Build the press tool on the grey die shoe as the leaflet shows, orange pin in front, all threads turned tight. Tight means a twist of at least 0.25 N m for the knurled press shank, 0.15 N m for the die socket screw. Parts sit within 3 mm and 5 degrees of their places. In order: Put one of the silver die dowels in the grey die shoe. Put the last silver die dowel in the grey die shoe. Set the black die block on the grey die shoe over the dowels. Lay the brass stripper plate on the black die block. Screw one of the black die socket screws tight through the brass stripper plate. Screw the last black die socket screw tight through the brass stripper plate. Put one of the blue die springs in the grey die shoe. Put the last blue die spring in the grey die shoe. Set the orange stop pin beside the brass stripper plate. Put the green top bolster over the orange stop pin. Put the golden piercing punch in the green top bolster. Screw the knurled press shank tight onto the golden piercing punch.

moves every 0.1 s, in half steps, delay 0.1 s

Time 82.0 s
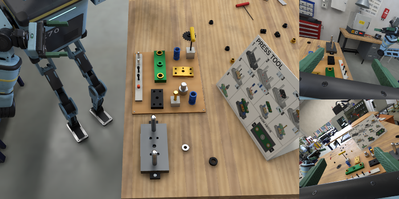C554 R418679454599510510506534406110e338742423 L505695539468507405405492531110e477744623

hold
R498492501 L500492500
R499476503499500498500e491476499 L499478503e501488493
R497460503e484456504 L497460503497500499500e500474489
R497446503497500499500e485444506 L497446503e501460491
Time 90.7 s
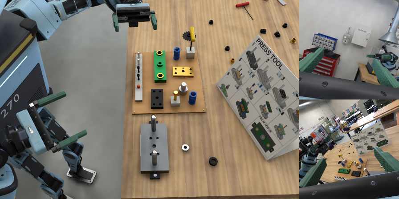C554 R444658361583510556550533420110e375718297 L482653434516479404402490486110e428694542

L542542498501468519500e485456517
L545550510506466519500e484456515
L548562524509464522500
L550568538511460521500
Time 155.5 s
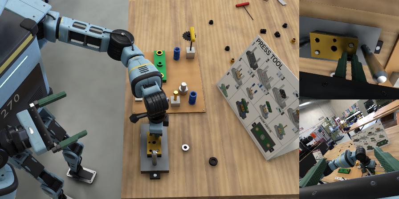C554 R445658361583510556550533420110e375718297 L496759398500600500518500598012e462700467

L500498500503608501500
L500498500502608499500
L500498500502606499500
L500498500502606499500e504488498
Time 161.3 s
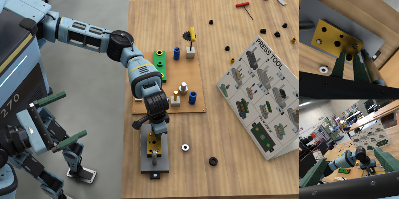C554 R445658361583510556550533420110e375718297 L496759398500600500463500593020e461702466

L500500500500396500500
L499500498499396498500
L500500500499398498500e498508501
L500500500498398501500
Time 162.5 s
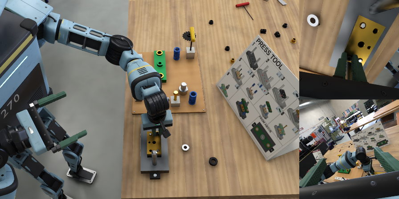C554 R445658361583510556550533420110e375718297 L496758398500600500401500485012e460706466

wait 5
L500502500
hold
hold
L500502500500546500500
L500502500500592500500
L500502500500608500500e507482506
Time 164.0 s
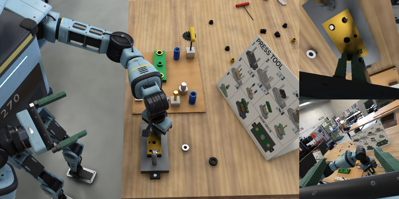C554 R444658361583510556550533420110e375718297 L496758398500600500431500572012e461702467

L500502500502608499500e505484502
L500502500503608501500
L500502500503608501500
L500502500503610501500
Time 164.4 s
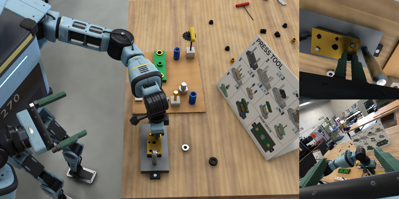C554 R444658361583510556550533420110e375718297 L496759398500600500506500600012e462700467

L500502500502608499500
L500502500502610499500e503486501
L500502500502610499500
L500502500502608499500
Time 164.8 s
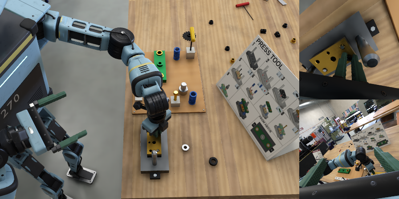C554 R444658361583510556550533420110e375718297 L496759398500600500578500562012e463698467

L500502500502608499500
L500500500502608499500
L500500500502608499500e504488498
L500500500502608499500
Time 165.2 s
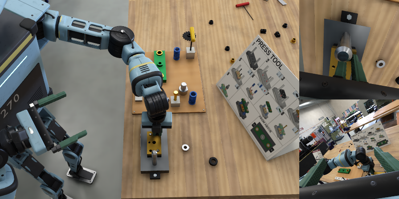C554 R445658361583510556550533420110e375718297 L496759398500600500599500485012e463696467

L500500500502608499500
L500500500502610499500
L500500500502610499500
L500500500502608499500e502488499
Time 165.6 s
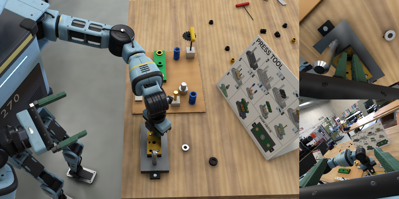C554 R445658361583510556550533420110e375718297 L496759398500600500556500417012e463695467

L500500500502608499500
L500500500502608499500
L500500500502602499500
L500500500502564499500
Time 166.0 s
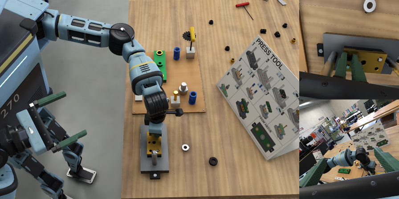C554 R444658361583510556550533420110e375718297 L496759398500600500478500403012e464693467

hold
hold
L500500500500500500500
hold
L500500500500500500510
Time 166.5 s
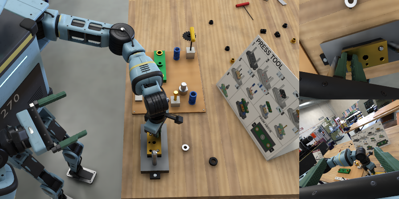C554 R445658361583510556550533420110e375718297 L496759398500600500451500413012e464693467

L500500500500500500508
hold
hold
L500500500500492500500
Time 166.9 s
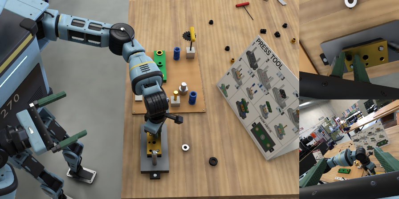C554 R444658361583510556550533420110e375718297 L496759398500600500451500413020e464693467

L500500500500454500500e501496497
L500502500500414500500
L500500500498396501500
L500502500498392501500
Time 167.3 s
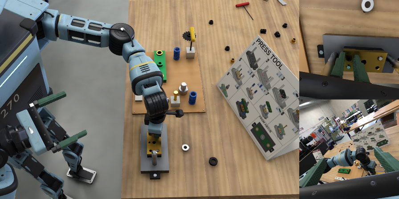C554 R444658361583510556550533420110e375718297 L496759398500600500493500400020e464693467

L500500500498392501500e500502500
L500500500500390500500
L500500500500392500500
L499502498498392501500
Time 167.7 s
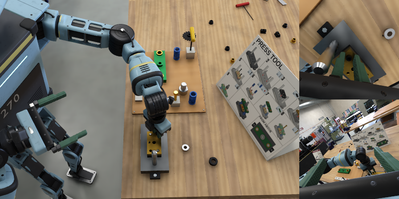C554 R445658361583510556550533420110e375718297 L496759398500600500569500428020e463694467

L500500500498392501500
L500500500500392500500e500502500
L500500500500392500500
L500500500498392501500
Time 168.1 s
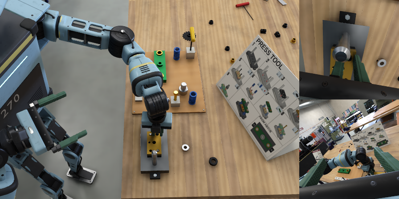C554 R445658361583510556550533420110e375718297 L496759398500600500600500501020e463696467

L500500500497390499500
L498502501500390500500e498506501
L500500500500390500500
L500498500498392501500
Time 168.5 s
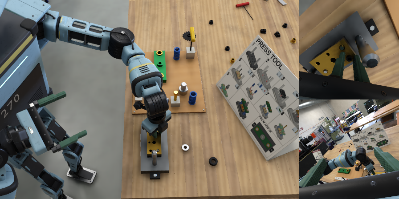C554 R445658361583510556550533420110e375718297 L496759398500600500567500574020e463698467

L500500500498392501500
L501502502500392500500e496508500
L500500500499392498500
L500500500497392499500
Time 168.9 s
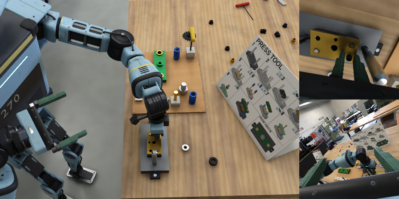C554 R444658361583510556550533420110e375718297 L496759398500600500490500600020e462700467

L498502501498392501500e496510500
L500500500498392501500
L502498499500392500500
L498504501500392500500
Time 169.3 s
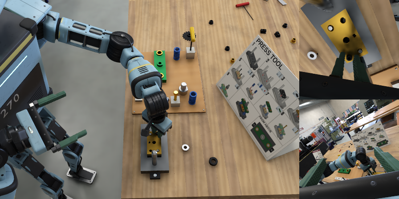C554 R444658361583510556550533420110e375718297 L496759398500600500420500561020e461702467

L500500500499392498500e498510501
L500500500497400499500
L500500500498438501500
L500500500500478500500
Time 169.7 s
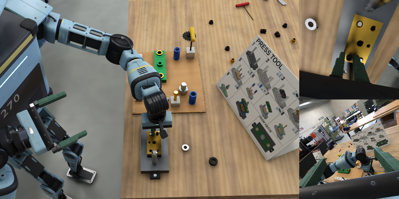C554 R445658361583510556550533420110e375718297 L496759398500600500401500489020e460705466

hold
L500500500500500500480
hold
hold
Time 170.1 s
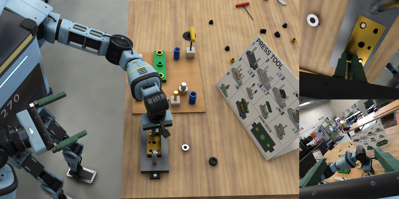C554 R445658361583510556550533420110e375718297 L496759398500600500401500485012e460706466

hold
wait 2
L500500500500546500500
L500500500502592499500
L500500500502608499500e505482502
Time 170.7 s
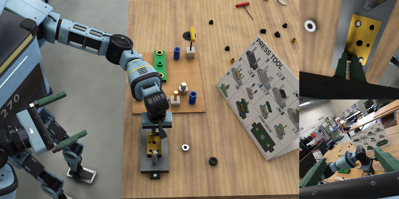C554 R445658361583510556550533420110e375718297 L496759398500600500400500509012e460706466

L500500500502608499500
L500500500503608501500
L500500500503608501500
L500500500502608499500e505486502
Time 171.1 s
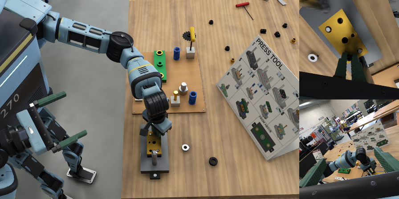C554 R445658361583510556550533420110e375718297 L496759398500600500439500579012e461702467

L500500500502608499500
L500500500503608501500
L500500500503608501500
L500500500502610499500e505486502
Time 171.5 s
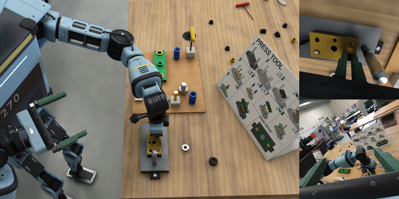C554 R445658361583510556550533420110e375718297 L496759398500600500517500599012e462700467

L500500500502608499500
L500500500502608499500
L500500500502608499500
L500500500502610499500
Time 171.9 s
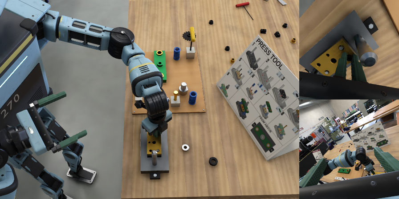C554 R445658361583510556550533420110e375718297 L496759398500600499584500554012e463698467

L500500500502608499500e504486498
L500500500502608499500
L500500500502608499500
L500500500502610499500
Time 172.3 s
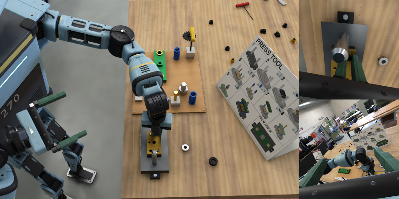C554 R444658361583510556550533420110e375718297 L496759398499600499597500475012e463696467

L500500500502610499500
L500500500502608499500e502488499
L500500500502608499500
L500500500502608499500
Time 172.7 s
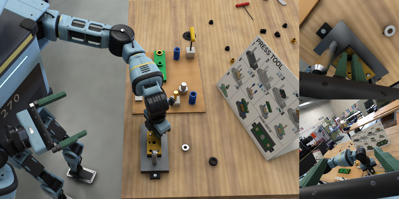C554 R444658361583510556550533420110e375718297 L496759398499600500547500412012e463695467

L500500500502608499500
L500500500502610499500e502490499
L500500500502602499500
L500500500500562500500
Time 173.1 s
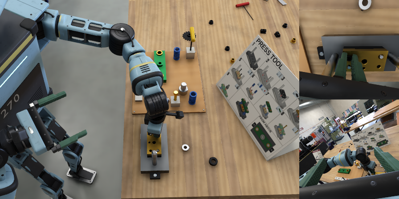C554 R445658361583510556550533420110e375718297 L496759398500600500468500405012e464693467

L500500500500522500500
hold
hold
L500500500500500500510
